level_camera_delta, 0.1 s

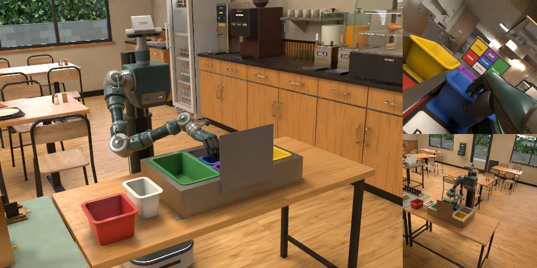R 38 645 1684, 30 87 -39, 56 -49 -66, 16, tips 15 29 124, 23 61 126, 4 59 124, -13 57 121, -28 58 110. Base. Camera 756, -1 31 95, 100 4 0

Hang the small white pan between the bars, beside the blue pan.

R498495505500500500513t500495500i499507499m500509501r500512501l501512500 B500500500
